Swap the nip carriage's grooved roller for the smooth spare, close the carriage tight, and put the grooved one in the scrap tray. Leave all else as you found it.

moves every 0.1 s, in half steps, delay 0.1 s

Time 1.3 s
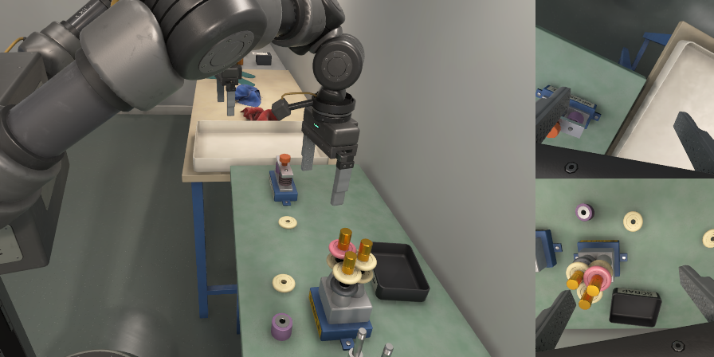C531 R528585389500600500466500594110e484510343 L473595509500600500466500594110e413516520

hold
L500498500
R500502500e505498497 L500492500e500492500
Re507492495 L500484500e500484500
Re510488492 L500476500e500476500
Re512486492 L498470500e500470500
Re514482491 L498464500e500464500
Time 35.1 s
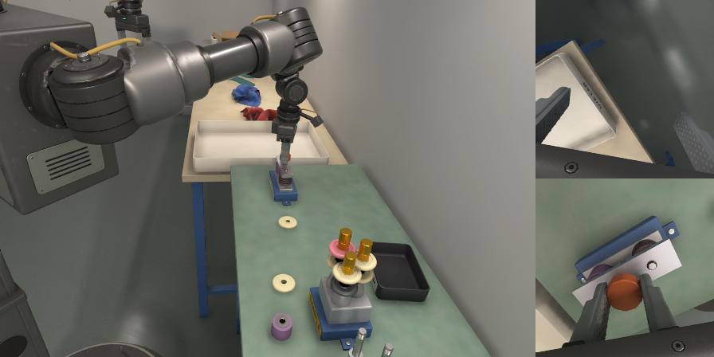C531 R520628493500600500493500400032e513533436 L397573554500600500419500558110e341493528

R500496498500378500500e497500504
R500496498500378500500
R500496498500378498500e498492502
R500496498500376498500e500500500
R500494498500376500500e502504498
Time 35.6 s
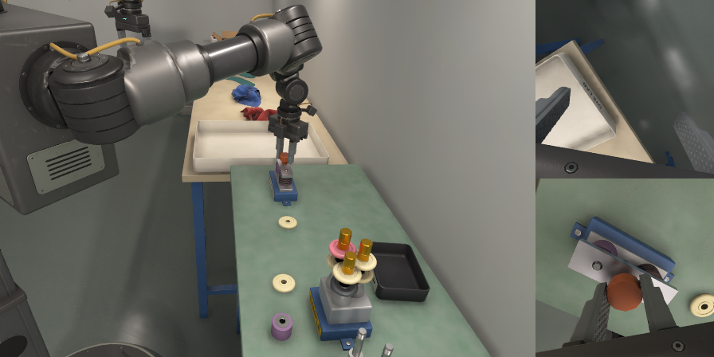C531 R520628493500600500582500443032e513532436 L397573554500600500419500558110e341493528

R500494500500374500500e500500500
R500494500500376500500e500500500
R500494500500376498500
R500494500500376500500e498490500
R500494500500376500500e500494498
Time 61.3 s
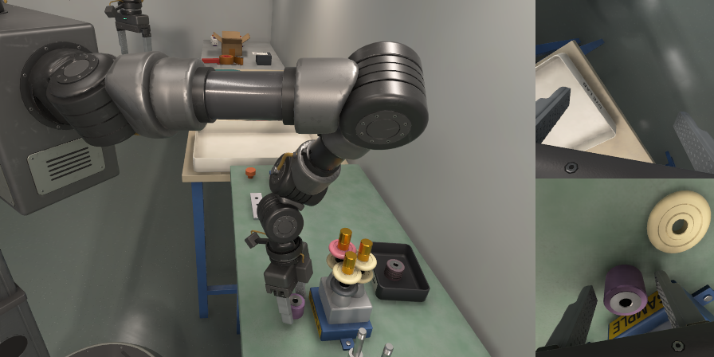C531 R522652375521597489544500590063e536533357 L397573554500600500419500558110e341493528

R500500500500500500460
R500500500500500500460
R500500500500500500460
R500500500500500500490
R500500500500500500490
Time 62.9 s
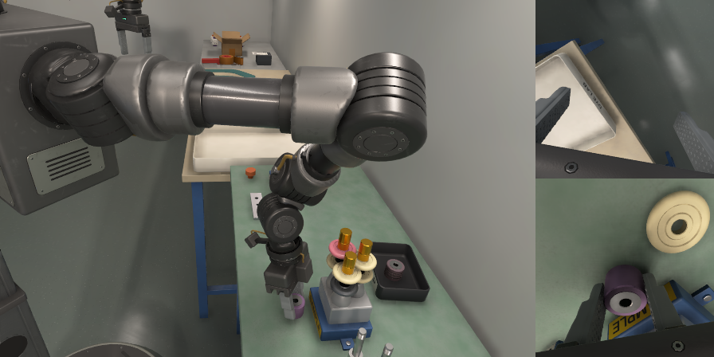C531 R522651375521597489544500590039e535536352 L397573554500600500419500558110e341493528

R478452489506520511500
R468456487509528516500
R470468488509526516500
R473478490509522514500e472506437
R479482494510522512500e480472467
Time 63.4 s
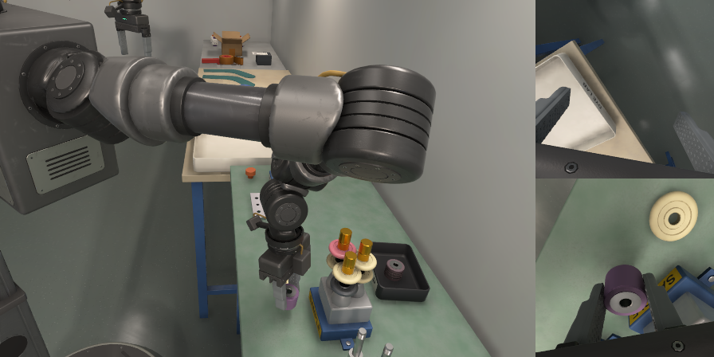C531 R517642373510599493557500582039e529535333 L396573554500600500419500558110e341493528

R482478498511526515500e483444484
R482476508515530515500e481440484
R481478535519530518500
R478486559519526518500
R479490571516522513500
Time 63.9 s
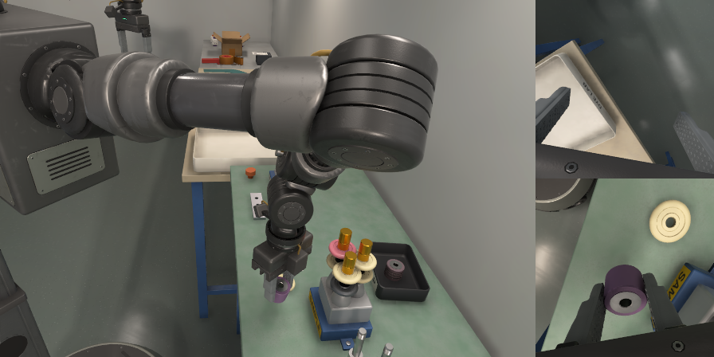C531 R512637374498600503573500568039e525527328 L396573554500600500419500558110e341493528

R483494572511516508500e501614476
R486494569509514506500e488684471
R487494561505514503500e488690491
R492494549502512500500e500630529
R497494546498508498500e518556549
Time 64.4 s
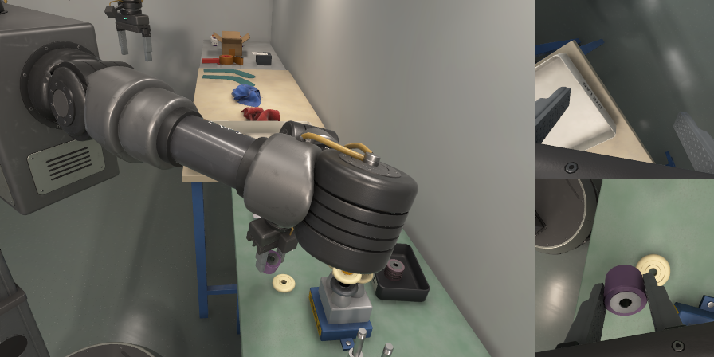C531 R508636391490599514583500556039e524555323 L397573554500600500419500558110e341493528

R499494545498506498500e524514550
R499492543498506500500e526494552
R500492541498506500500e526488552
R502492541498508498500e525486554
R505492546496508497500e527482565
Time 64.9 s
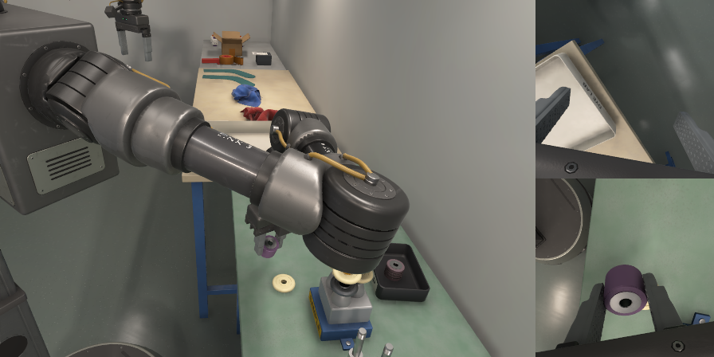C531 R508635402492599513586500551039e529562336 L397573554500600500419500558110e341493528

R508492551495506497500e527482575
R509492555495506497500e525480579
R511492557493506496500e523474584
R515490577491510494500e524466613
R522484599487512493500e521452647
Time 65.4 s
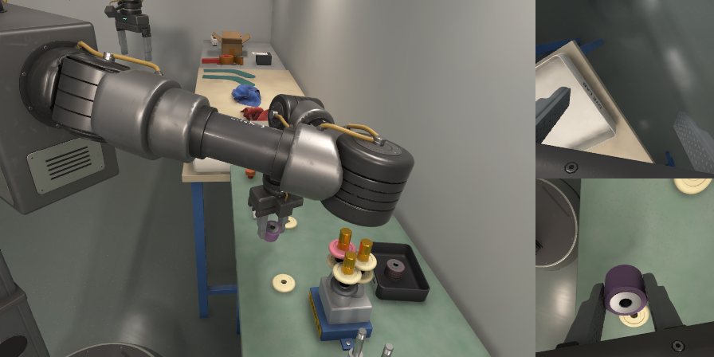C531 R509633414495599509589500546039e535558353 L397573554500600500419500558110e341493528

R524482613483516492500e510450659
R523480617481518492500e495444660
R518480618481520492500e481436661
R517478614481522492500e462428662
R516474612479524492500e447424658
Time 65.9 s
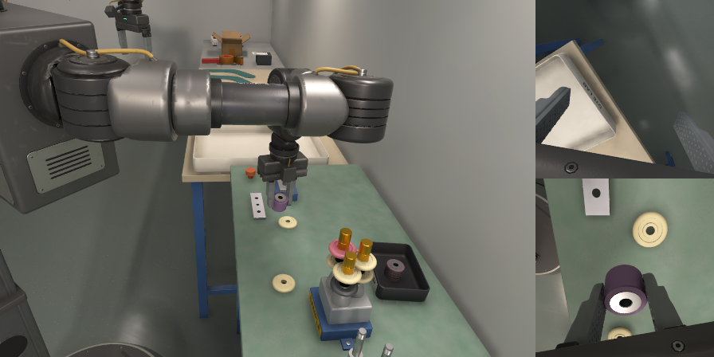C531 R515630440500600495594501533039e537545390 L397573554500600500419500558110e341493528

R515470613477526491500e428426661
R515476615481524494500e410438657
R515480615485518495500e398454646
R513490613493510496500e398480628
R513500605
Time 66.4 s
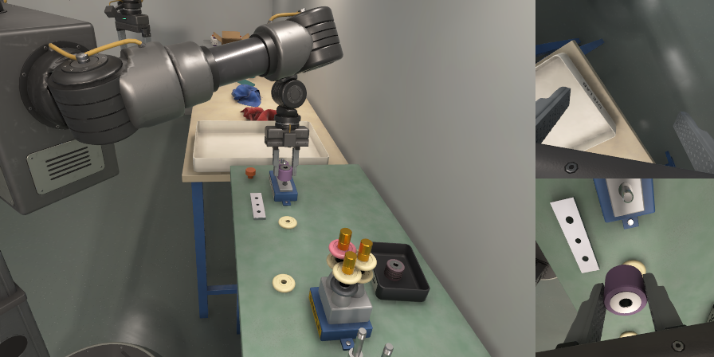C531 R519624467502597477599501514039e519529428 L397573554500600500419500558110e341493528

R509512575
R505518544
R503514517
hold
hold
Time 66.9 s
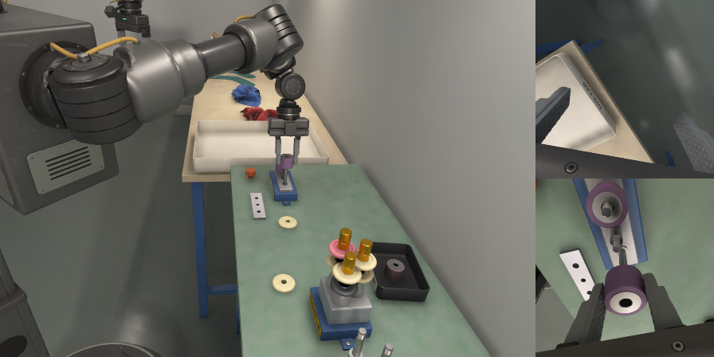C531 R521626484503597476599500512039e504534445 L397573554500600500419500558110e341493528

hold
hold
R500506500
R500514498
R500520498
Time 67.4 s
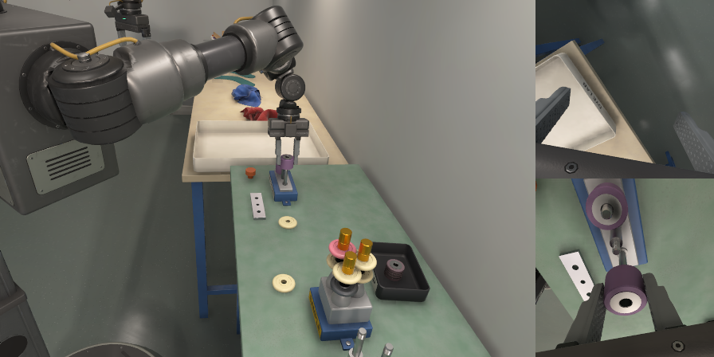C531 R521627484503597477599500512039e504534445 L397573554500600500419500558110e341493528

R500518498
R500510500
hold
hold
hold
R500512500
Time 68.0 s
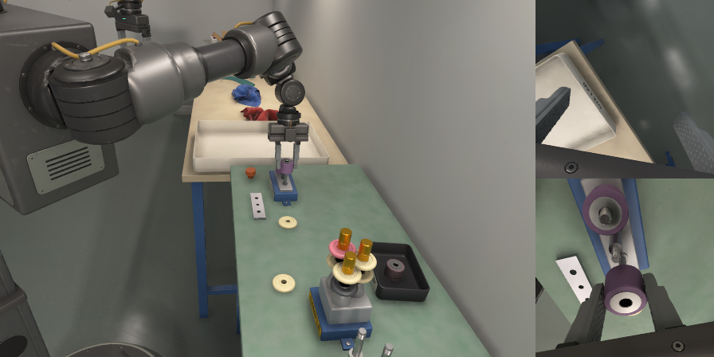C531 R521630484503597477599500512039e504536445 L397573554500600500419500558110e341493528

R500526500
R498542498
R500544500
R500538500
R500526500
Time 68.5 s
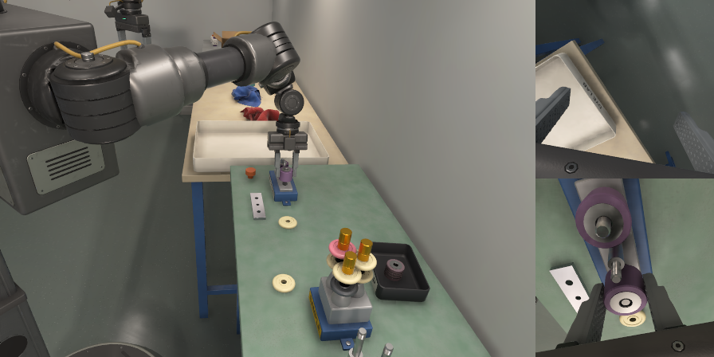C531 R521638484503597477599500512039e503541446 L397573554500600500419500558110e341493528

R500512500
hold
hold
R498502498500500500523
hold
hold
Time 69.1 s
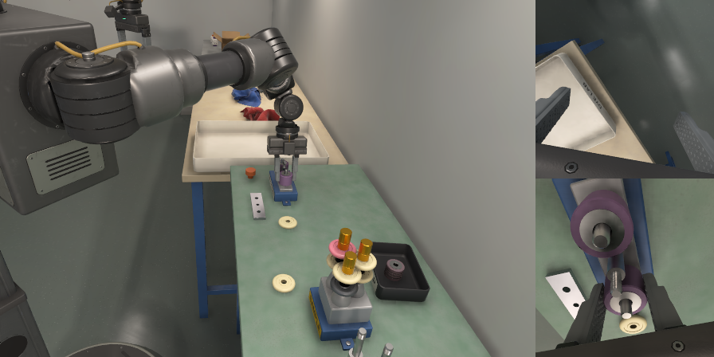C531 R521641484503597477599500512039e503544447 L397573554500600500419500558110e341493528

R500500500
hold
hold
R500496500500500500494
R500478500
R500456500
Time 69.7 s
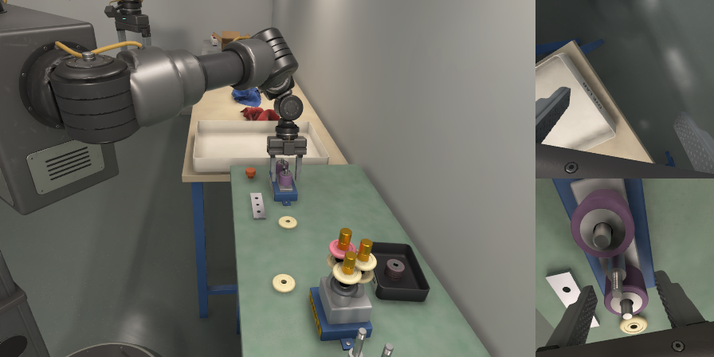C531 R521641484503597477599500512062e503544447 L397573554500600500419500558110e341493528

R496438497502500500500
R488436489506500501500
R471456472510500502500
R454482456514500503500
R436518442516500503500
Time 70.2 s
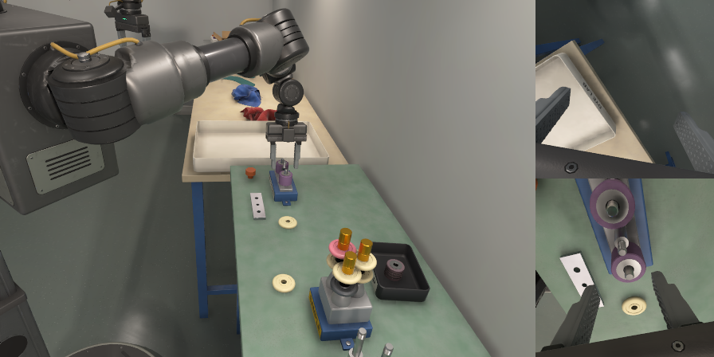C531 R518629482503598480599500513056e509533440 L396573554500600500419500558110e341493528

R429546436520500504500
R431574439520500504500
R443584451520500504500
R461582470516500503500
R480564486510500502500e511540488
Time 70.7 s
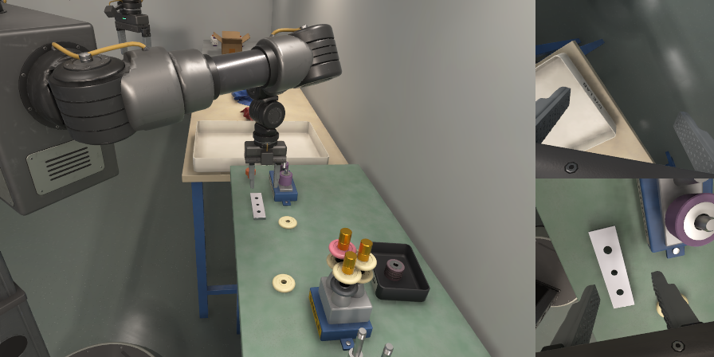C531 R503640468501600495599500513056e523539424 L397573553500600500419500558110e341493528

R495536497
R498514500502500500500
hold
hold
hold
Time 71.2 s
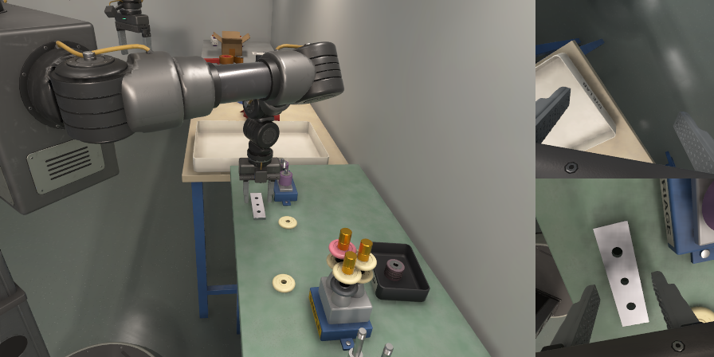C531 R501649467500600500599500512056e524544422 L397573554500600500419500558110e341493528

R500510500
R500520500
R500526498
R500522498
R500514498
